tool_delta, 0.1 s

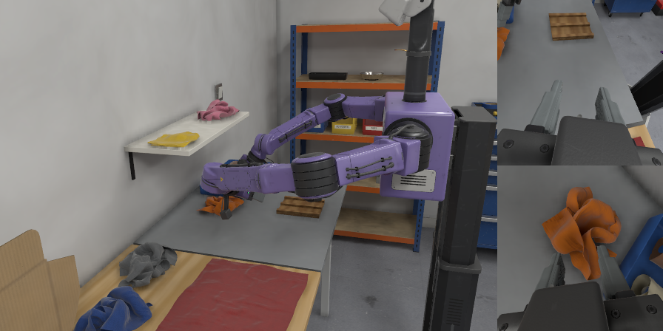R -66 625 1603, -56 82 5, -45 -35 82, 45. L 1 516 1234, 48 54 68, 80 3 -59, 46. Base. Camera 732, -1 32 95, 100 3 0

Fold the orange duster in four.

R502499512497499500500 L510504495488518504500 B500500500
